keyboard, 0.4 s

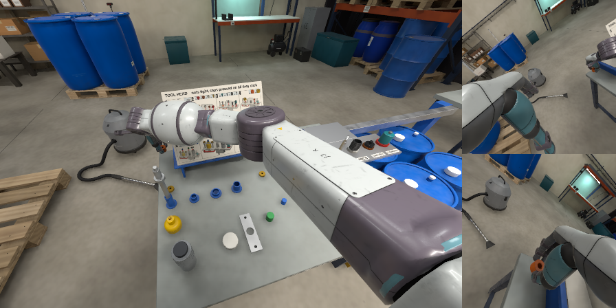R -342 569 640, 6 100 1, -10 0 99, 23, tips 21 34 153, 34 77 155, 9 78 155. L -648 214 267, 0 100 1, 25 1 -97, 119, tips 21 14 152, 30 -130 154, 6 -130 154. Base. Head -14 44. Camera 647, 0 69 72, 100 0 0

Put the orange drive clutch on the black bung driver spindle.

R> d12 r71 s57 x15
